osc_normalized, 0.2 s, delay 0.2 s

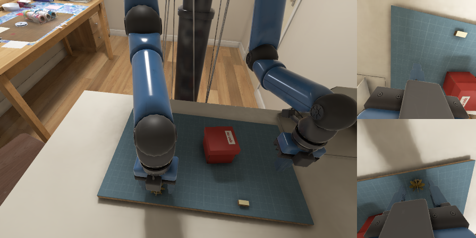R 657 -39 58, 0 -1 -100, 1 -100 1, 62. L 557 306 82, 0 0 -100, 1 -100 0, 0. Base. Camera 849 10 537, -68 -3 -73, -12 99 6

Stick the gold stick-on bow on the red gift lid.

[-0.003, -0.001, -0.006, -0.004, 0.002, -0.003, -0.31, 0.000, 0.000, 0.000, 0.000, 0.000, 0.000, 1.00, 0.000, 0.000, 0.000]
